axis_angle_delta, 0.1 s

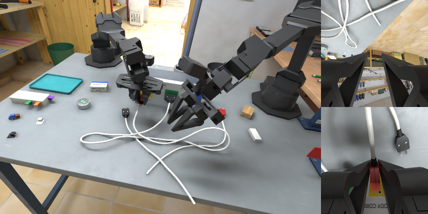R 407 -51 889, -30 1 -96, 11 -99 -4, 13. L 560 104 975, 50 -54 -67, 78 62 8, 28. Camera 879 166 1278, -75 -23 -62, -36 93 8

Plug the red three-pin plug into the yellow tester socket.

right position: -0.6 0.1 -0.2; rotation: -0.42 -0.37 0.83 4.6; gripper: 0.8
left position: 0.0 0.0 0.0; rotation: 0.98 -0.10 -0.16 0.1; gripper: 2.8
